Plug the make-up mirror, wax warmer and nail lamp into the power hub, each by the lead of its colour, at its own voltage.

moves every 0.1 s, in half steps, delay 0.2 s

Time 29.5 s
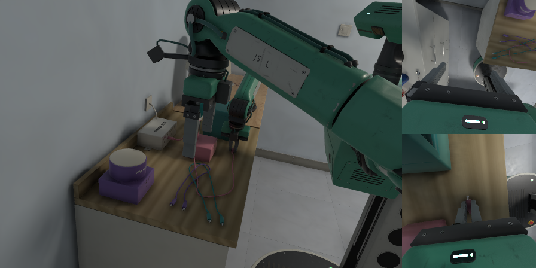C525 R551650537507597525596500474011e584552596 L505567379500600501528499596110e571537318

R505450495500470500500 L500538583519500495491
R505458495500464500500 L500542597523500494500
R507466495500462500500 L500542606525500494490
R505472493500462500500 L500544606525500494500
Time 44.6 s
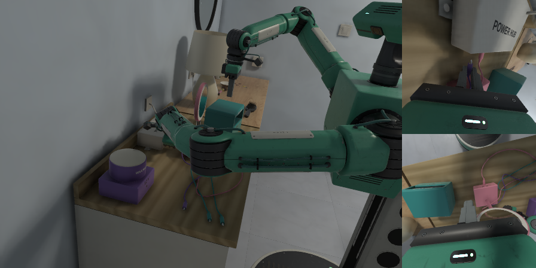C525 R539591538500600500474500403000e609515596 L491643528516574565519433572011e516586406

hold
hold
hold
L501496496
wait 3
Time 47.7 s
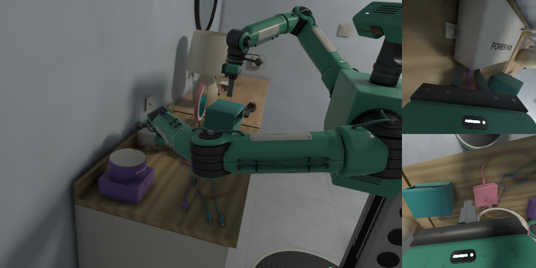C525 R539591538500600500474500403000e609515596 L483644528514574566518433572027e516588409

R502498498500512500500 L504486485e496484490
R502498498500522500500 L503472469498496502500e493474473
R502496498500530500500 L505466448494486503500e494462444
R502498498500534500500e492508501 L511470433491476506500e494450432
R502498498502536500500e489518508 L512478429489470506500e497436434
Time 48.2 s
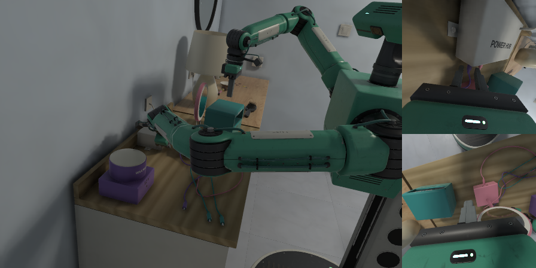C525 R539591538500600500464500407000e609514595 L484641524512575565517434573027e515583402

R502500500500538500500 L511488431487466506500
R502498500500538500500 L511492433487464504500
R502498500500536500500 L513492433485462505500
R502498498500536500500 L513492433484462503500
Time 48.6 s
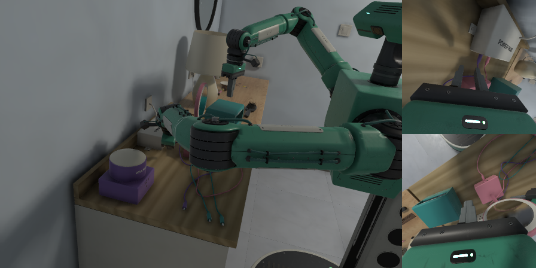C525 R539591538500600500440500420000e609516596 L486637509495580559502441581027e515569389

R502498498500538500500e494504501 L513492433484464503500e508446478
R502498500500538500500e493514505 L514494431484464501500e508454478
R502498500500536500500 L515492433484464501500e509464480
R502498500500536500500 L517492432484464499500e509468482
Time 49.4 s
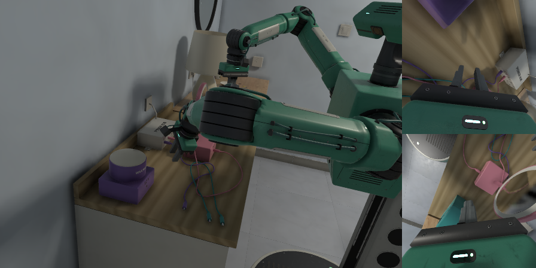C525 R539591538501600499408500462000e609514595 L492635481469591529459460582027e520551378

R502500500500538500500 L519494432483464495500
R502500500500536500500 L519490432483466495500e508478488
R502498498500536500500 L521492432485466493500e508482488
R502496498500536500500 L520492430486466492500e509484484
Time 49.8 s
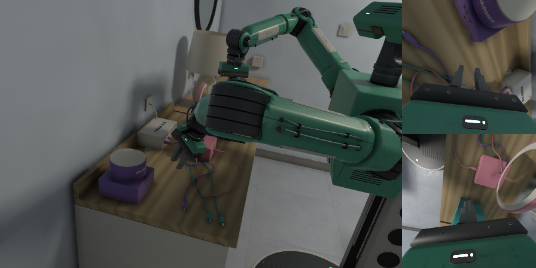C525 R539591538501600500401501488000e609516596 L495634467467594510438470573027e522546374

R502498498500538500500 L523494431486464492500
R502498500500538500500 L523492431486464492500
R502498500500536502500 L523494433486466490500
R502498500500530502500 L522498437486468490500
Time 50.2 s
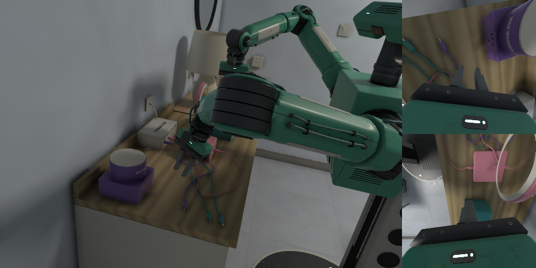C525 R539591538501600500401501515000e609513594 L499633452472596493420481557027e524544370

R502500500500524500500 L521504444488466488500e505498491
R502498500500514500500 L517518457490466488500
R502498500500506500500 L513528469490468490500
L511532484490474491500
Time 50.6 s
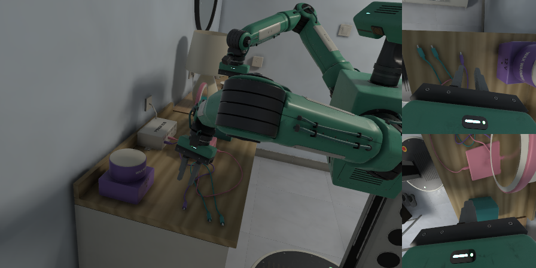C525 R539591538500600500406500535000e610512593 L503633440483596479407492537027e525543367

L507528493495482493500
L506516497497490494500
L502504500
hold
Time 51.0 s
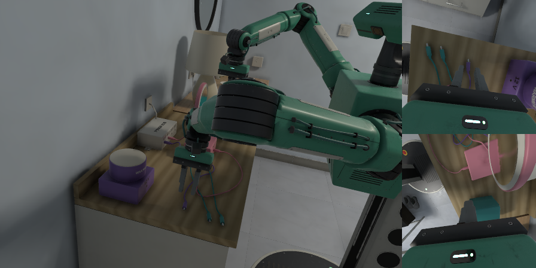C525 R538591538500600500407500537000e610512593 L505640436494596471402500521027e523547369

L502498500
L502500500
L502514500
L502528502
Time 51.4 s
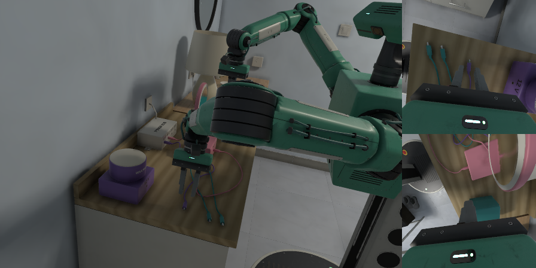C525 R539591538500600500407500536000e610512593 L505640436494596471402500520027e523547369

L502536500
L502536500e492516512
L502534500
L502526502
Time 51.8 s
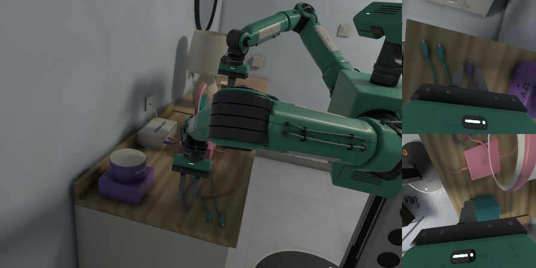C525 R538591538500600500407500536000e610512593 L505647436494596471402500520027e522551371

L502514500
hold
hold
L502498500500500502473
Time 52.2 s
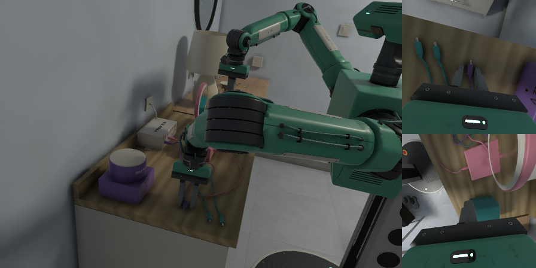C525 R539591538500600500407500536000e610512593 L505651437494596471402500520027e521552372

hold
hold
hold
hold
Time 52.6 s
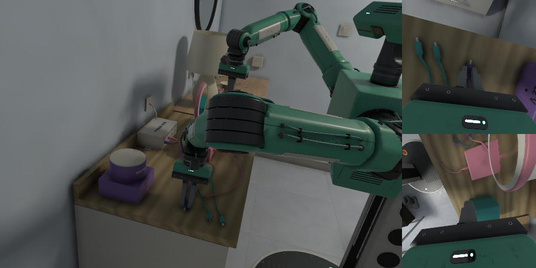C525 R539591538500600500407500536000e610512593 L505651437494596471402500520011e521552372

hold
R495482495502494502500 L500480500500504500500
R488462488503488504500 L498460500500510500500
R478436477505478505500 L496452503500522500500
R470422469507472505500 L495454505500532500500
R458418458507468507500 L495462505500538500500e508476497
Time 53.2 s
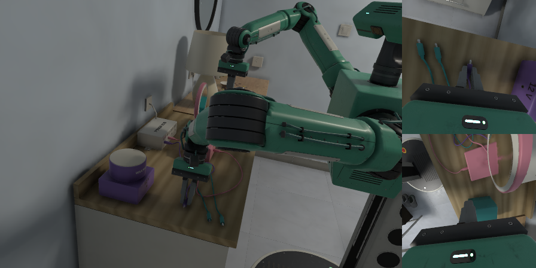C525 R537586537499600501405498531000e609509591 L505646437492596472403500525011e522549370

R449424452508464509500 L493468505500538500500
R440436445508462511500 L493474505500540500500
R433450438506464511500 L491476506500540500500
R427466429506464511500e440492435 L491480506500538500500
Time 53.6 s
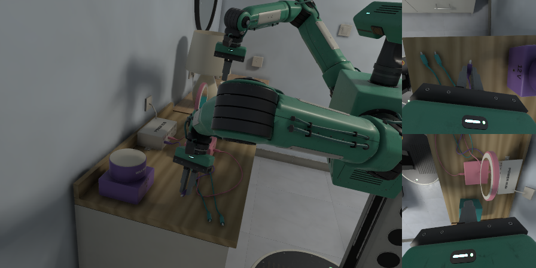C525 R527570528492600506401492506000e602505582 L503638438485596475414499550011e524545368

R422478424506464511500 L491484508500538500500
R420490422504466511500 L489486508500540500500
R418496423502466512500 L487486508498540500500e503492495
R418498423502466512500 L485488509498538500500e504492497
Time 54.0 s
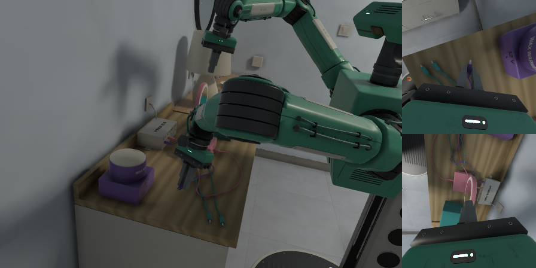C525 R511564513484598507403485480000e589504568 L501635440478596480432499573011e525544366

R417498421502466514500 L484492511500538500500e503498495
R417498421500466514500 L483496509500538500500e503504491
R417498419500466514500 L483496509500540500500e503504491
R419502420500466512500 L484500511500540500500e501506492
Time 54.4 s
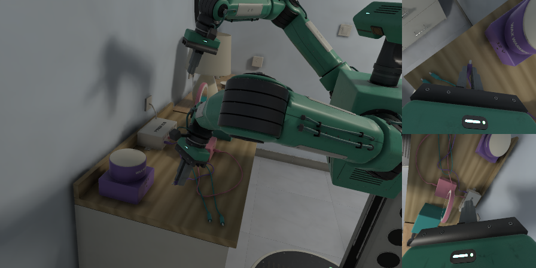C525 R493564496475597503413479456000e577509554 L497633441474596487455500589011e526543364

R419506420498466513500 L482502511500538500500e501506492
R422516426496466515500 L480502512500538500500
R430530433496466515500 L480504512500540500500
R439546441496466513500 L480508512500540502500
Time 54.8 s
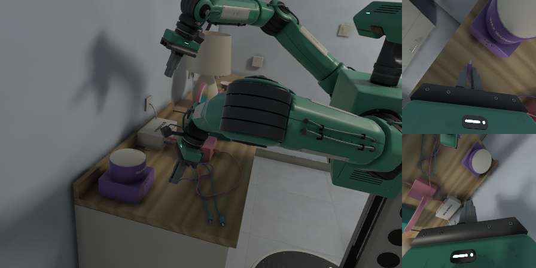C525 R476565478468595495428472437000e565518539 L493633443471596495482500598011e527544362

R448562448496464513500 L480512512500538502500
R458580454494464513500 L480520512500538500500
R465594463494466511500 L480530512500536500500
R471600471493468509500 L485538509500526500500e490520512
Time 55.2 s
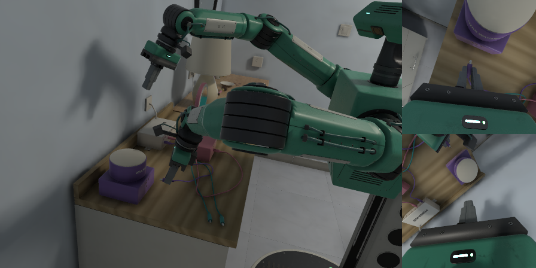C525 R463576465463591483449465421000e558531532 L488636446470595504511499599011e527547361

R475600472493470509500 L491538506500512500500
R478592475493476509500 L498522502
R480584475495482505500 L502506502
R480572477
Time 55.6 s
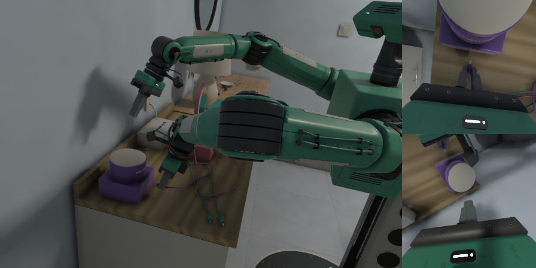C525 R457597459462588471470458414000e552546531 L485644447472596508526499597011e525550362

R480562479498496502500
R483550485
R488542490
R491530495
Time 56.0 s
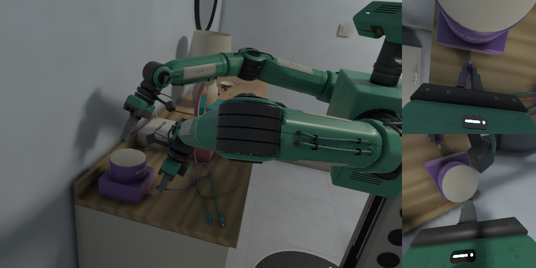C525 R452612453463587466477456413000e550558524 L485644447471595509526499597011e525550362

R495524497
R500510498
R502506500
L500500500498502500500
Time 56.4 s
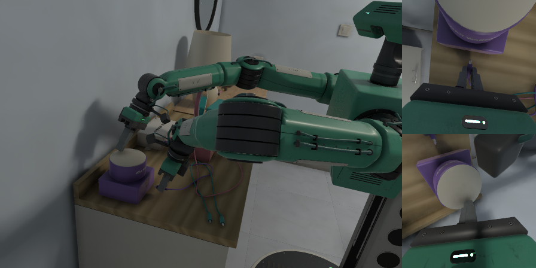C525 R449618452463586466477456413000e549562520 L485644447471595508526499597011e525550362

hold
L500498502500500500500
hold
hold
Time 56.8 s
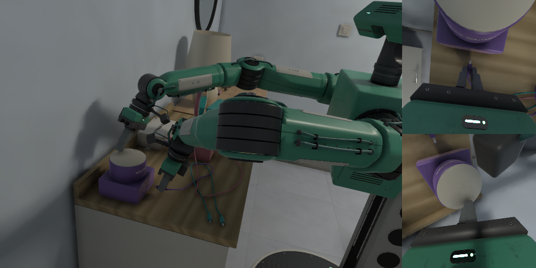C525 R449618452463586466477456413000e549562520 L485644447471595508526500597011e525550363

hold
L502500502
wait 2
L500498502
hold
R504506499 L496498499
R502510498 L487500494500498502500
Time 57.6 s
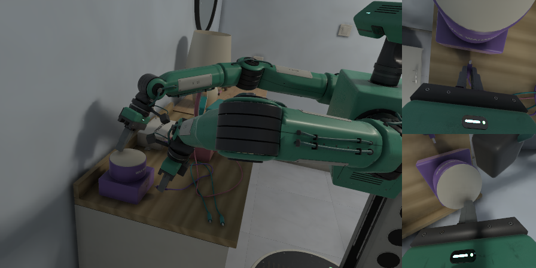C525 R449618452463586466477456413000e549562520 L485644447471595508526499597011e525551363

R502512498 L481502495
R502516498 L482502499
R502518498 L481500505
L481498507
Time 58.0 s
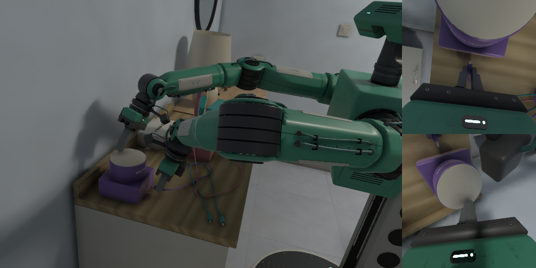C525 R449618452462586466477456413000e549562520 L482645447471595508525499597011e525551363

L481498505
L481500505
L481500505
L479498508
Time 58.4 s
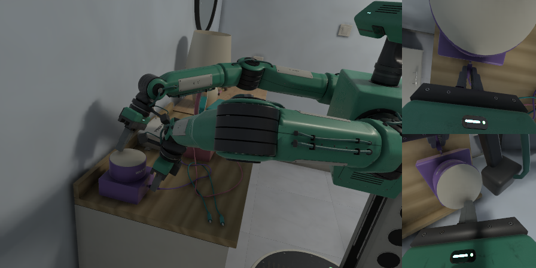C525 R449618452462586466477456413000e549562520 L478645447471595508525500597011e524552364

R501518496 L479498506
hold
hold
L487498504
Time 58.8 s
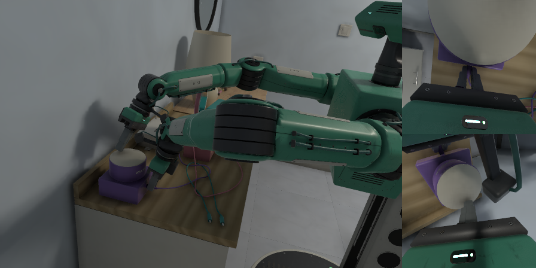C525 R449618452462586466477456413000e549563519 L476645448472596508525500597011e523553366

hold
L490498504
L496498503
L500498502e500496502
L502498502e500496502
L504498501500500502500e500496502
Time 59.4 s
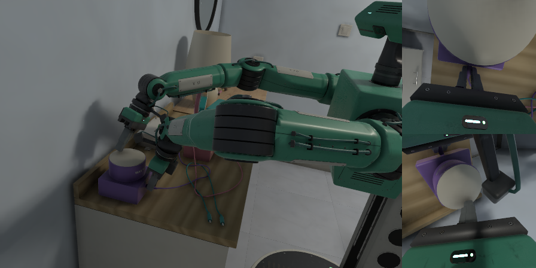C525 R449618452462586466477456413000e549562520 L476645448472596508525500597011e523552365

hold
hold
R502508498 L504498501500500500516
R502500498
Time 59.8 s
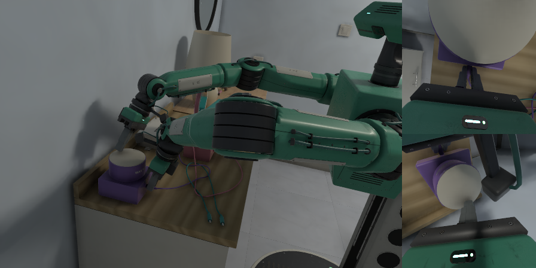C525 R449618452462586466477456413000e549562520 L476645448470595508525500597011e523552365

R502498498
L502494500
L510482498
L517466495
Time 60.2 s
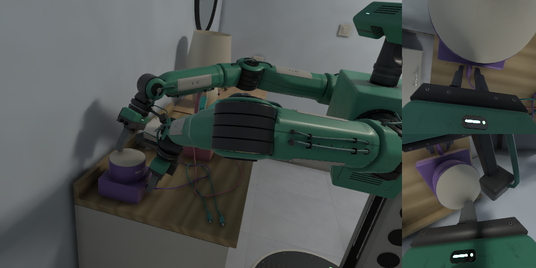C525 R449618452463586466477456413000e549562519 L476645448471595508525500597027e524551365

L519444482499502496500
L515430467497504492493
L504424451496504490500e527472459
R507494503 L496424442496506487489e529476458
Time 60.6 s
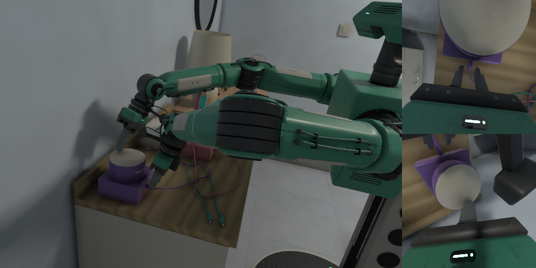C525 R449618452463586466477456413000e549562519 L479636445472596508526500597027e527547359

R511480506 L491424437495506485500e529480458
R520462511502502500510 L489424437495506485496e526488463
R541456505503510495506 L491424437496506487500e525484469
R564468497505518491500 L491422437496506487497
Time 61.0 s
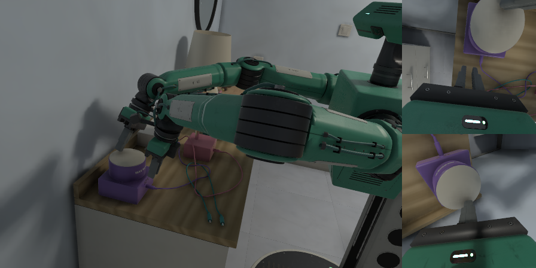C525 R450615452463586466477456413000e550559522 L478621433481598506530500595011e534542350

R578492483506522487500e509446507 L491422435494506487500
R581516474507526485508 L491424437493506485494
R581528466507528485500 L492430441494506487500
R581528466505530483503 L493436446496506489500
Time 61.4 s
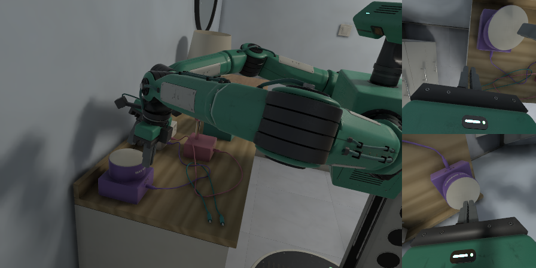C525 R463611451465590475463462416005e552547526 L475605419491600504535500594000e539539344

R582526468505530483500 L495448458496504490500
R582526468503530481503 L497464472495502495500
R585528465503530481500 L500482488
R584526467501532482504
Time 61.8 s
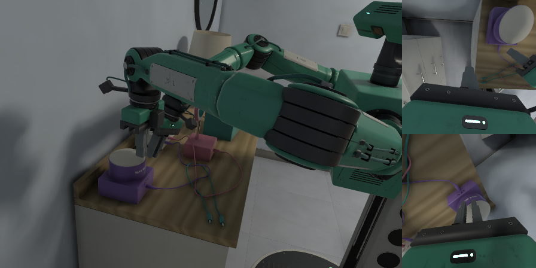C525 R480618443471595486441471424016e553541520 L473593408499600501538499593000e541538343

R583526465501530482500 L502496502500500500500
R583526465499530482503
R583526463497532482500 L502498502
R583526463497532480503
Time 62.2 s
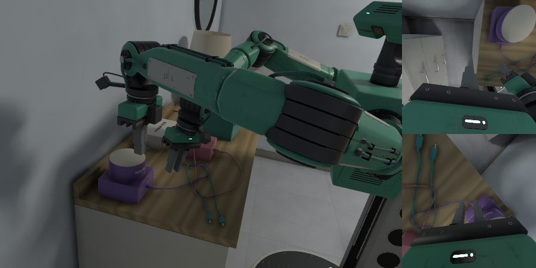C525 R497624436482598492423481440023e554539515 L473591407500600500538500592000e541537343

R581528466495532481500e493524485
R577530466495532483500e491534493
R562540473493532483500e491536493
R547548478493530485500e490536490 Le499494504
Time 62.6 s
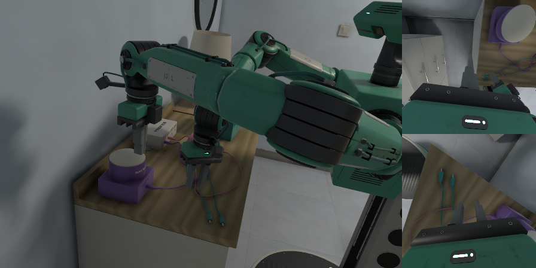C525 R514630428493600493409491460026e554541512 L473592407500600500538500592000e541538343

R527546489494524489500e491536493
R513536496494516491503e491534497
R504520499
R502506502
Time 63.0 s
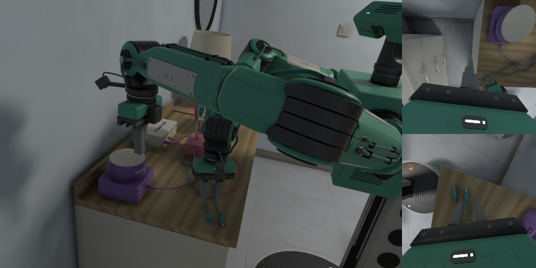C525 R522639424501599489402499479026e552547510 L473592407500600500538500592000e541537343

hold
hold
R502496502500502500500
hold
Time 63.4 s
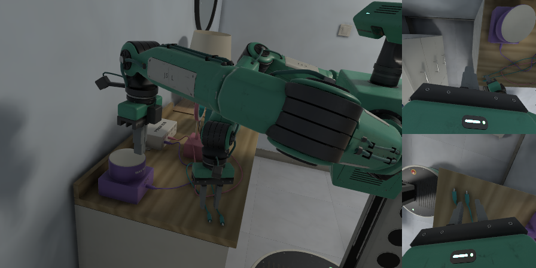C525 R522641424503599488402500481029e552548511 L473591407500600500538500592000e541537343

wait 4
L504498501
R503498504
hold
hold
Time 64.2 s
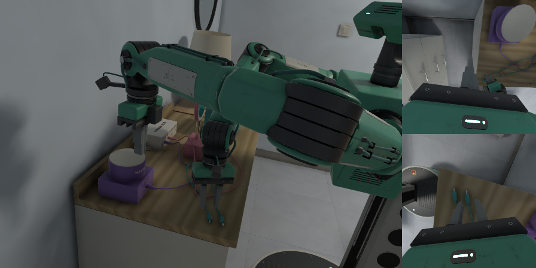C525 R522641425503599488402501482029e552548511 L473592407500600500538500592000e541537343

hold
R508512499
R512526498
R512536498500498502500
R508538499
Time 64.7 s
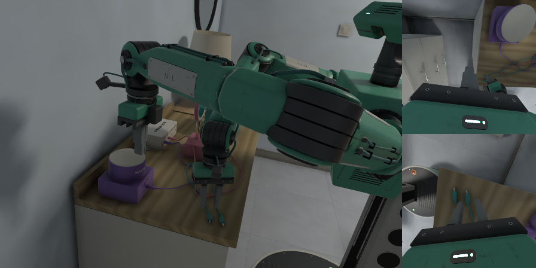C525 R523643424503599488402501482029e552549510 L473592407500600500538500592000e541537343

R506534499
R504526501e494532503
R502514502
hold
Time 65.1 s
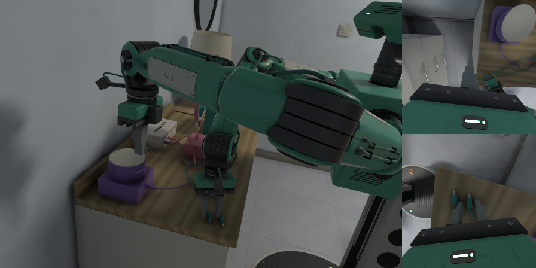C525 R524650424502599488402500481029e551554509 L473592407500600500538500592000e541537343

R502504502500500500471
hold
hold
hold
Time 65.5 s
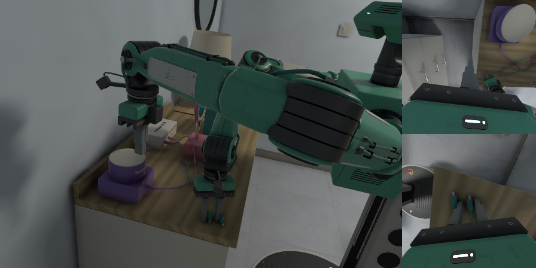C525 R525651424503599489402501481011e551555509 L474591407500600500538500592000e541537343

hold
hold
R500482500498498502500
R500460500498494500500
R508434501500484500500
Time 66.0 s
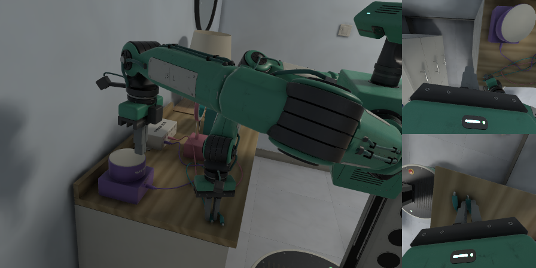C525 R524650424502599488402500480011e551554510 L473592407500600500538500592000e541537343

R516422501500472500500
R520422501500464500500
R520428501500462500500
R520432499500462500500
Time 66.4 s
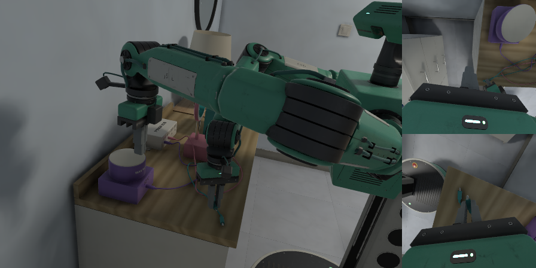C525 R526636424504599489407500463011e552547513 L473591407500600500538500592000e541537343

R520434499500462498500 L502498502
R519436503502462498500
R513440506502462500500
R510446510502460500500
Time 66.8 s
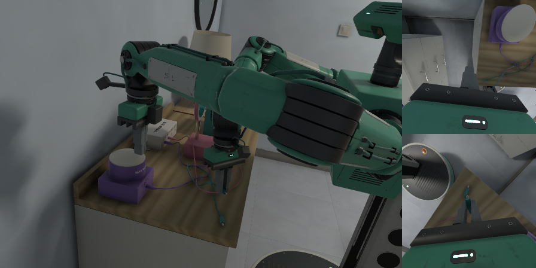C525 R530622424508599491421501439011e553542515 L473592407500600500538500592000e541537343

R504452513502460500500
R499456518502462498500
R496462523502462498500
R492468526502462500500
